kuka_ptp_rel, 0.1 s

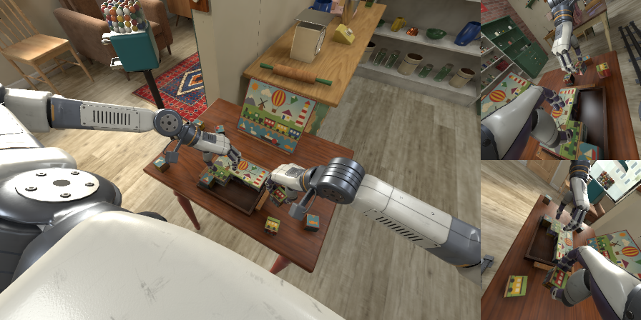R joints 62 23 -86 112 54 -57 16, 400 84 89, 0 0 -100, 28 96 0, 33, tips 15 21 124, 23 70 125, 6 70 125, -10 42 56, -22 41 52. L joints 50 87 -81 121 109 -25 -44, 393 275 94, 4 -18 -98, -58 79 -17, 47, tips 15 -16 124, 24 -78 126, 7 -78 125, -10 -40 66, -21 -39 60. Torso joints 687. Camera 112 39 629, 50 31 -81, 53 -85 0

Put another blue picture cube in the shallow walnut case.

R: PTP_REL {A1 1.45, A2 -4.12, A3 -0.56, A4 -3.05, A5 2.32, A6 0.07, A7 -2.10}
R: GRIP(18.4)
L: PTP_REL {A1 0.36, A2 -0.58, A3 1.03, A4 -3.84, A5 6.18, A6 -7.86, A7 -9.57}
